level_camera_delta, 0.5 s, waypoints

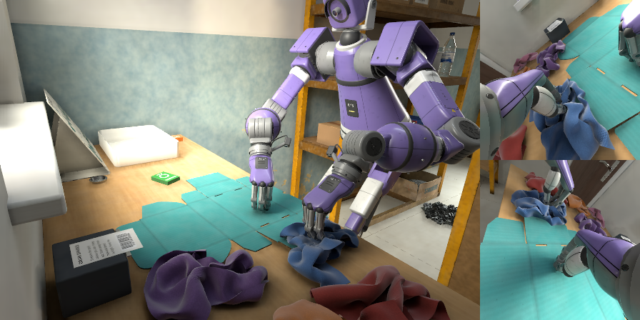R 77 399 765, 0 100 -3, -3 -3 -100, 0, tips 13 46 123, 21 49 125, 4 49 124, -13 51 122. L 178 380 605, -1 100 0, 84 0 54, 0, tips 15 -40 125, 20 -54 126, 3 -50 125, -12 -47 122. Base. Camera 1155, 1 33 94, 100 -2 0

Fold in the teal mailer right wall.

R500517503502500500500t506526486i498484492m500493496r500500500 L508505490500500499500t504466483i500522490m501508495r500499500 B500500500
